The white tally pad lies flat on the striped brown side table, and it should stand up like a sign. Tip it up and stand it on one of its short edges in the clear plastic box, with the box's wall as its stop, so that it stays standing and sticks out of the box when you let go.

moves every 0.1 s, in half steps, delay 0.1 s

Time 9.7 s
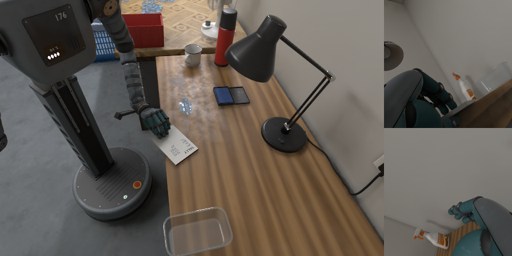C550 R425579279598491517518517403096t515488623i521606624m504606625r487607622l472604602e361628341 L475661375553541426477591533007t515465625i521443626m504442625r487444622l472443609e432621466

Lt502481493i499511496m500503498r500503499l500503500
Lt504465484i499519493m500507496r501506498
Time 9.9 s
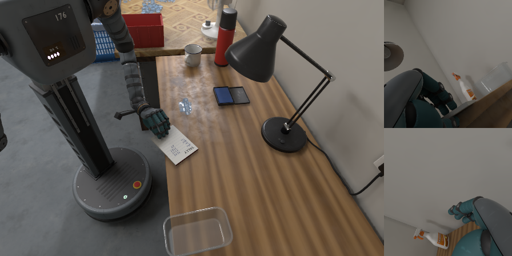C550 R425579279598491517518517403096t515488623i521606624m504606625r487607622l472604602e361628341 L475661375553540425477591533008t515466625i521443625m504443626r487445622l472446609e432621466

Lt506457475i498524489m501511494r501507497
Lt506459476r501508496
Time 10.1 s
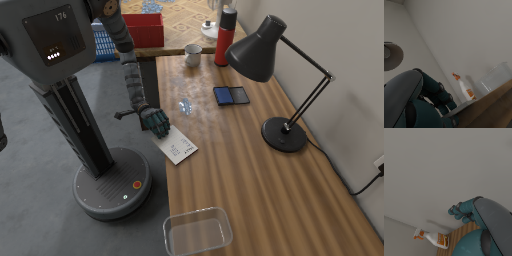C550 R425579279598491517518517403096t515488623i521606624m504606625r487607622l472604602e361628341 L475661375553540426477591533004t515463624i522445625m504443625r487445622l472447609e432621466

L500498500
L501490498502502501500t505460477
